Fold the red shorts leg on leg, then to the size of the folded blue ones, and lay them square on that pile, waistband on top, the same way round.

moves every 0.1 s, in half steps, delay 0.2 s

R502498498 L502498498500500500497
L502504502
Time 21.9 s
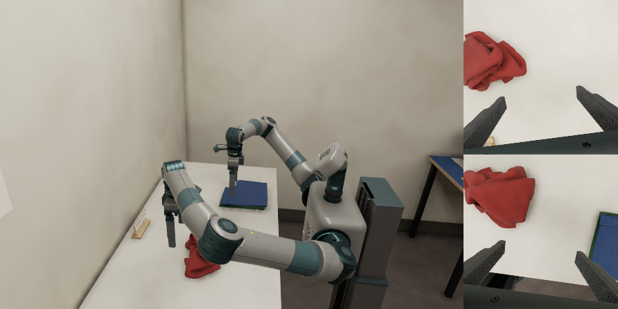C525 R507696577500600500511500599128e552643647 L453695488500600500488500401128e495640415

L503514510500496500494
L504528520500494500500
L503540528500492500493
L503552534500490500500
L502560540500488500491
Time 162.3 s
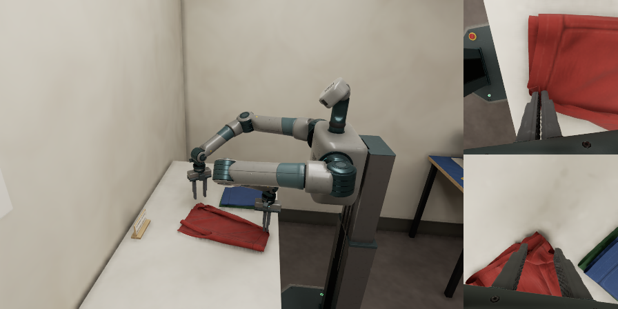C525 R461749636500600500587500549048e528646676 L550759576499600500401499514004e499647526

R506502497500462500497
R506504497500462500500
R504502498500462500500
R504504500500462500500
R504502500500464500500
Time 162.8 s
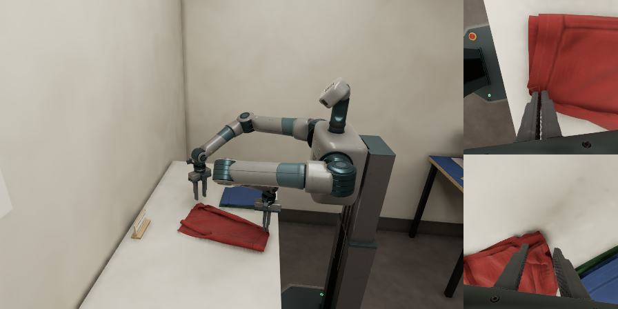C525 R462750636501600500571500570045e528647676 L551759576499600500401499514004e499648526

R506504499500464500500
R506502499500466500500
R504502500500468500500
R504502498500470500500
R504502498500472502500
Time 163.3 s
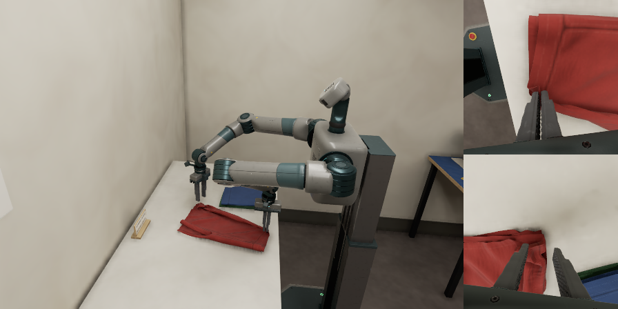C525 R463751636501600500552500586045e529648677 L551759576499600500401499514004e499648526

R504500498500476502500
R504500500500480500500
R504500500500484500500
hold
hold
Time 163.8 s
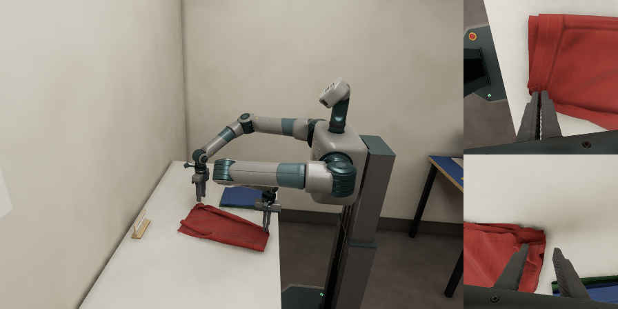C525 R463752636501600500537500593045e529649677 L551759576499600500401499514004e499648526

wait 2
R502502498
R502508498500498500497
R500516496
R500522496500498500497
R502528496502498500500
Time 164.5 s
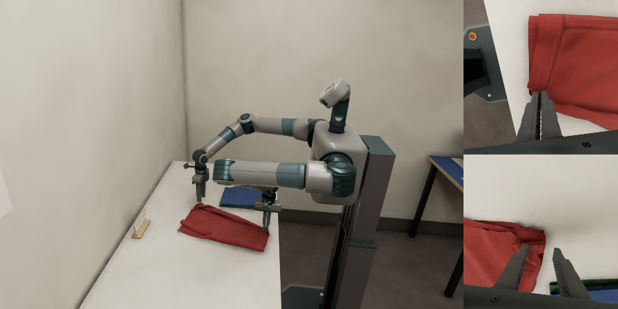C525 R463753636500600499534500594042e529650677 L551759576499600500401499514004e499648526

R502530496502496500500
R502530496
R500528496e492516483
R500524498500498502500
R500518498500498502497
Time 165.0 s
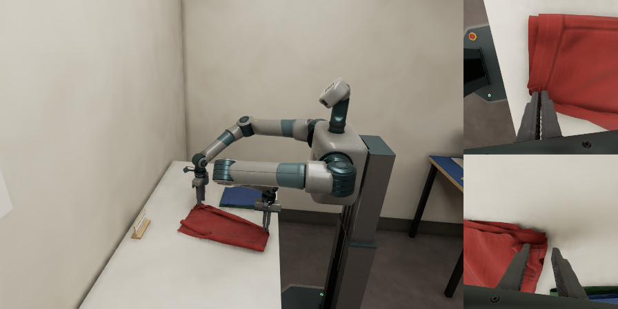C525 R463759636501600500533500595040e528653674 L551759576499600500401499514004e499647526

hold
R502504498
hold
R502500498500500500495
hold
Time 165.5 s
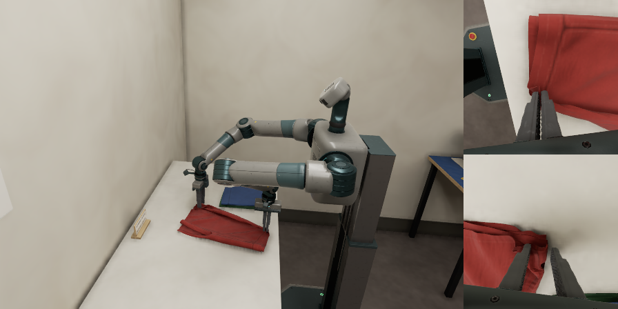C525 R462762636500600500532500595037e528654673 L551759576499600500401499514004e499647526

R502498498500500500494
hold
hold
hold
R502496498500500500493
hold
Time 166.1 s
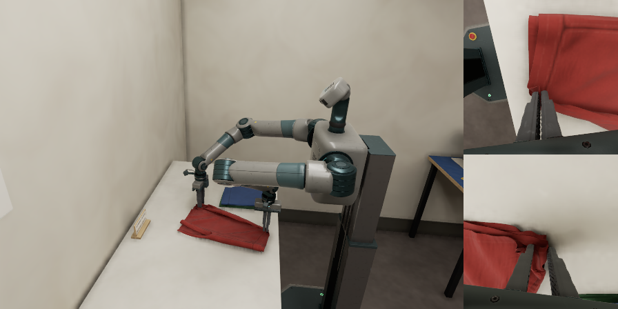C525 R462763636500600500532500595026e528654673 L551759576499600500401499514004e499647526

hold
R502498498
R502498498500500500494
hold
R502498498500500500493
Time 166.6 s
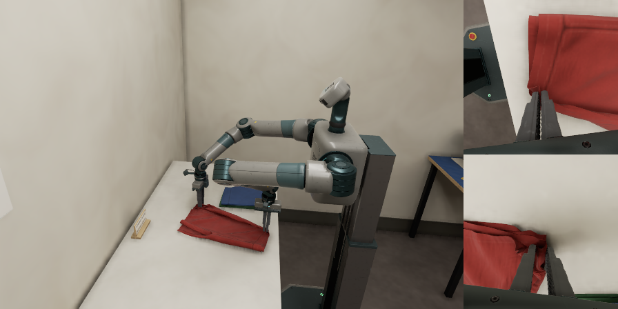C525 R462763636500600500532500595013e528654673 L551759576499600500401499514004e499647526

R502498498500500500493
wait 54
R501492494 L501496494500498500500
R501486490 L501494492500494500500
R499478486 L499490490500490498500
R498472482 L499488488500488498500
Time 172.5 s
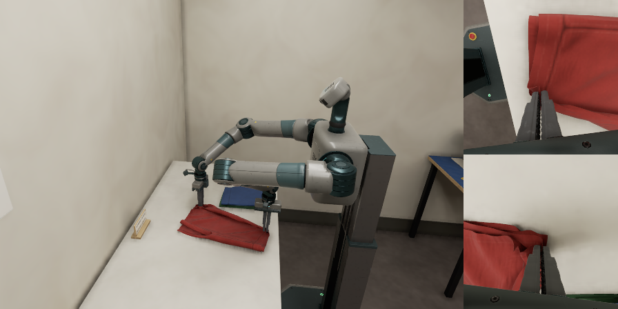C525 R462762635501600499532500595004e527654673 L551759576499600500401499514004e499647526

R496466478 L497484486500484498500
R496462474 L498482484500482498500
R495460472 L496480482500480498500
R495458468 L496480480500478498500
R495456466 L496480478500478498500
